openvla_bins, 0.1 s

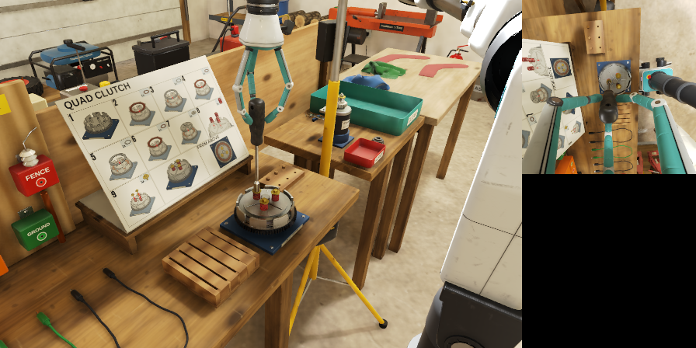R -6 -122 784, -4 86 51, 32 50 -81, 31, tips 0 -22 198, 17 12 199, -21 11 199. Base. Camera 591, 0 -84 -54

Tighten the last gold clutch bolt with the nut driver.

127 128 128 131 130 125 46 128 127 128 129 127 128 128 128 128 128 128 128
